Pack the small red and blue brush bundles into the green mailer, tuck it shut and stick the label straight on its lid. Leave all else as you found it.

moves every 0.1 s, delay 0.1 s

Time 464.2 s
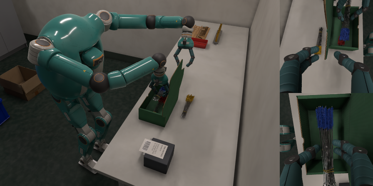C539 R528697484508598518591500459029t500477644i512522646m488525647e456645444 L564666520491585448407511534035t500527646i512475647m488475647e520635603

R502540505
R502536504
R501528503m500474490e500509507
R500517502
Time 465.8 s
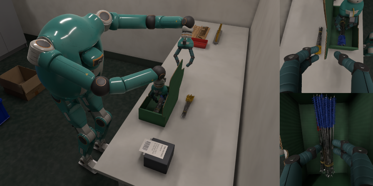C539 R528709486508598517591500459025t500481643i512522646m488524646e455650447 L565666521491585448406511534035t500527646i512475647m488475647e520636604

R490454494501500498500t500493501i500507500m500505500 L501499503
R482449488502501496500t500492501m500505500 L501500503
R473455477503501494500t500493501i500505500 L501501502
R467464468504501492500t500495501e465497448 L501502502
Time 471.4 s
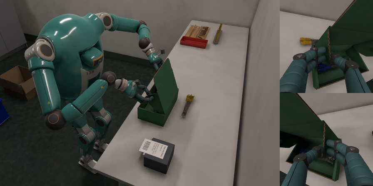C539 R511684462587548505490527404000t500491646i512508646m488507646e401677417 L537683515554548431434473430000t500508646i512491646m488492646e494665630

R493515504492495487500 L494516505496504486500e428575492
R494514503493495488500t500514493m500493498 L495515505497503487500e436553489
R495514503493495489500 L496515505497504487500e448533493
R495514502492495489500 L496516504497504487500e458520497
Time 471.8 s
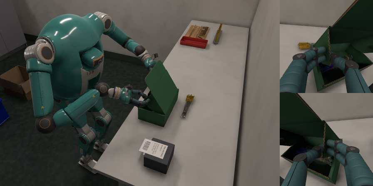C539 R507689462595532506500518402000t500491646i512508646m488508646e389684421 L534688517558532425426483435000t500508646i512491646m488491646e467688627

R497512502494496492500 L497513503498503490500e474511499
R499506502497498496500 Le489505499
L500504499
hold
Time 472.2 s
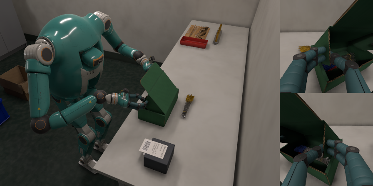C539 R506692463597524506504511401000t500491646i512508646m488508646e385687423 L533691518559524423422490438000t500508646i512491646m488491646e460691627

Lm500508498
Lt500493497i500504499m500504499
Rt500515492i500491497 Lt500501500i500499500m500499500
Lt500502500i500498500m500498500
Lt500503500i500497500m500497500
Lt500503499i500496500m500496500
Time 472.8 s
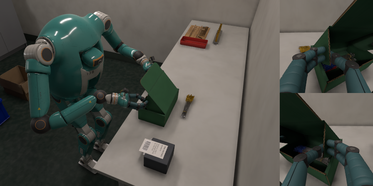C539 R506692463597524506504511401000t500491646i512508646m488508646e385687423 L532691518559523423422490438003t500510647i512489646m488490646e460691627

Lt500510499i500491500m500490500
Lt500517499i500481500m500480500
Lt500523500i500472500m500471500
Lt500522500i500475500m500474500
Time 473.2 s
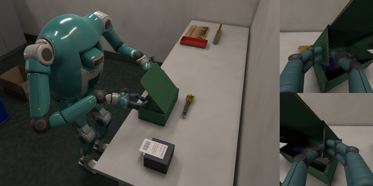C539 R506692463597524507504511401000t500491646i512507646m488508646e385687423 L533692518558524422422490438039t500527646i512471646m488471646e461691627

Li500488500m500488500
hold
Lm500502501
hold
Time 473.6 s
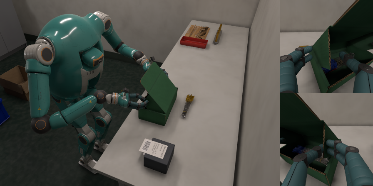C539 R506692463597524507505511401000t500491646i512507646m488508646e385687423 L533692518558524422422490438065t500541646i512459646m488459647e461691627

L501500501
L500500502e495502498
L499499503e492503497
L492495506e485504499
Ri500493498m500494498 L481489510e475506501
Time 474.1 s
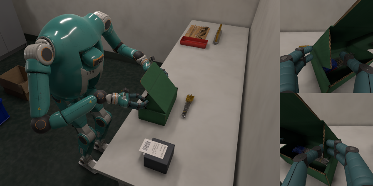C539 R506692463597524507505510401000t500491646i512507646m488508646e385687424 L532692519558524422422490438065t500541646i512459646m488460647e457692626

L484482517502504500500e488493515
L499476525506511500500e518468535
L516476522508517500500e546450540
L529482512509519500500e559446529
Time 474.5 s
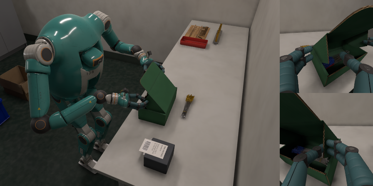C539 R506692463597524507505510401000t500491646i512507646m488508646e385687424 L528683527550528418416493446065t500541646i512459646m488460647e462681638

L536485504509519500500e562446515
L539484498510518500500e557455498
L541485489512519500500e558468479
L542487480513520500500e559478462
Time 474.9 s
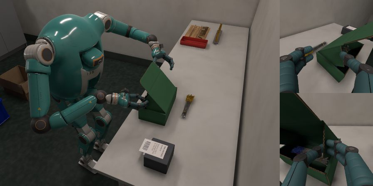C539 R506692463597523507505510401000t500491646i512508646m488508646e385687423 L546676527524543413403500474065t500541646i512459646m488460647e488663637

L536493468514519499500
L527496454515517497500
Rt500516491 L517506445516515496500
L508511439517514495500
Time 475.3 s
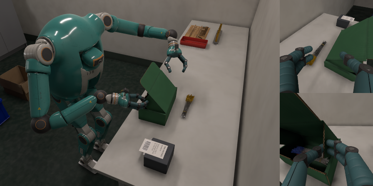C539 R506692463597524507504510401000t500491646i512507646m488508646e385687424 L557675512504559419400505498065t500541646i512459646m488460647e511656612

L500516437517515494500
L496520438516516494500
L492523443515516494500
L488525451514516494500
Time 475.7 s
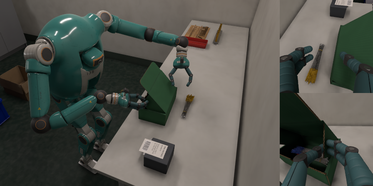C539 R506692463597524507504510401000t500491646i512507646m488508646e385687424 L557684486492577437403510524065t500541646i512459646m488460647e520651580

L487523465511513496500
L487519481507508497500
L490513493503503498500
L495507498
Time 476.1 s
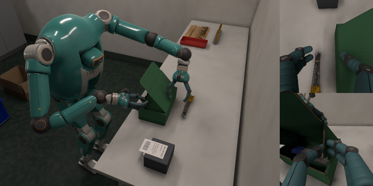C539 R506692463597524507505510401000t500491646i512507646m488508646e385687424 L551694474488586451410511541064t500541646i512459646m488460647e519650566

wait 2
Rt500509495i500496498m500497499 Lt500502500
Rt500501500i500499500m500499500
Rt500499500i500501500m500501500 Lt500503500
Rt500498500i500503500m500503500
Rt500497499i500504500m500504500 Lt500504500
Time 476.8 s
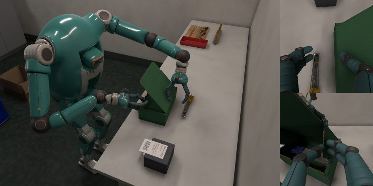C539 R506693463597524507505510401002t500489647i512508646m488509646e385687423 L550694473487586451410510541063t500540645i512459646m488460647e519650566

Rt500493499i500508500m500508500
Rt500486499i500514500m500515500
Rm500512501 Lt500505500
Rt500493500
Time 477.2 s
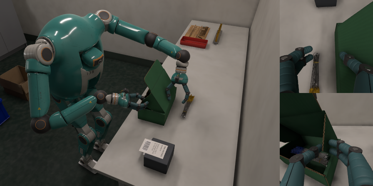C539 R506693463597524507505511401023t500479645i512519646m488519646e385687423 L550694473487586451409510541064t500541645i512459646m488460647e519650566

hold
Lt500503501
R500500499
R499500499
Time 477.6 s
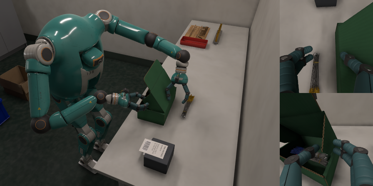C539 R506693463597524507505510401032t500475645i512524646m488524647e385687423 L550694473487586451409510541065t500542646i512459646m488460647e519650566

R498499499
R492496501
R482491505e488497496
R474484507497497501500e486487486
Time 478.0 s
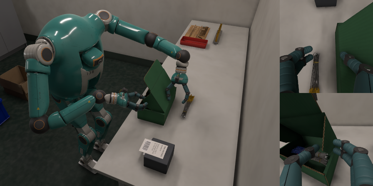C539 R501690464597524508505510401032t500475645i512524646m488524647e382686422 L550694473487586451409510541065t500542646i512459646m488460647e519650566

R472475504492491502500e490466468
R479469498486485504500
R491468492481480507500 Lt500502500
R499465489478478508500e519405454
